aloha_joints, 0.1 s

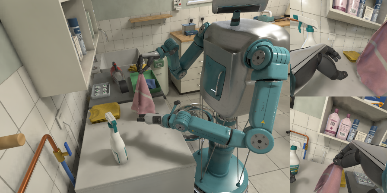R joints 34 13 -29 136 -2 -90 53, 496 -91 1162, 53 36 -77, 85 -23 48, 0, tips 13 44 124, 22 48 125, 3 49 127. L joints 20 31 -33 104 43 -27 47, 511 69 973, 18 -81 -56, -97 -5 -24, 50, tips 15 -15 124, 21 -79 125, 4 -80 126. Torso joints 377. Base. Camera 584 782 1555, -9 -84 -53, -98 17 -10
[0.348, 0.537, -0.581, 1.818, 0.751, -0.472, 0.824, 0.52, 0.015, -0.015, 0.124, 0.021, -0.079, 0.125, 0.004, -0.080, 0.126, 0.595, 0.219, -0.506, 2.368, -0.042, -1.566, 0.927, 0.00, 0.013, 0.044, 0.124, 0.022, 0.048, 0.125, 0.003, 0.049, 0.127, 0.377, 0.000, 0.000, 0.000]

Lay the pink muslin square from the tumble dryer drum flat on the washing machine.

[0.305, 0.434, -0.536, 1.771, 0.705, -0.447, 0.880, 0.52, 0.015, -0.014, 0.124, 0.021, -0.079, 0.125, 0.004, -0.079, 0.126, 0.595, 0.219, -0.506, 2.368, -0.042, -1.566, 0.927, 0.00, 0.019, 0.075, 0.108, 0.018, 0.027, 0.114, 0.005, 0.035, 0.118, 0.377, 0.000, 0.000, 0.000]
